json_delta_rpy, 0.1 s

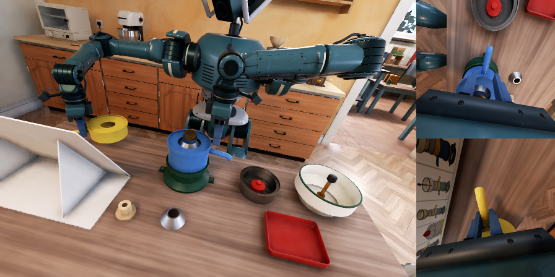R 344 -467 71, 0 -1 -100, -82 -58 1, 16. L 379 24 184, 0 0 -100, 100 0 0, 34. Base. Camera 852 41 481, -84 -8 -54, -17 98 13

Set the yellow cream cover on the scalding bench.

{"right": {"position": {"x": -0.6, "y": -11.3, "z": -7.0}, "rotation": {"roll": -0.1, "pitch": 0.2, "yaw": 1.4}, "grip": 0.00}}
